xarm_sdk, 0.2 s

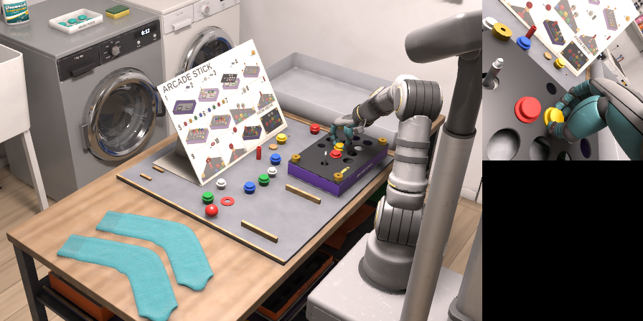R 384 -315 74, 4 -3 -100, 98 -17 5, 18, tips 13 24 104, 18 56 105, 4 54 104. Base. Camera -305 1063 1023, 50 -66 -55, -79 -61 1
arm.set_servo_cartesian([384.0, -315.4, 74.1, 177.3, 1.1, 80.3])
arm.set_gripper_position(192)
arm.move_thumb(13.1, 24.2, 104.0)
arm.move_index(17.7, 55.5, 104.8)
arm.move_middle(3.8, 54.4, 104.3)
base.move(0.0, 0.0, 0.0)

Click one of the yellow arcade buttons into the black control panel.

arm.set_servo_cartesian([384.7, -315.2, 78.1, 177.9, 0.6, 80.4])
arm.set_gripper_position(32)
arm.move_thumb(14.0, 37.5, 100.3)
arm.move_index(16.7, 46.1, 102.0)
arm.move_middle(3.3, 50.1, 103.0)
base.move(0.1, -0.1, 0.0)
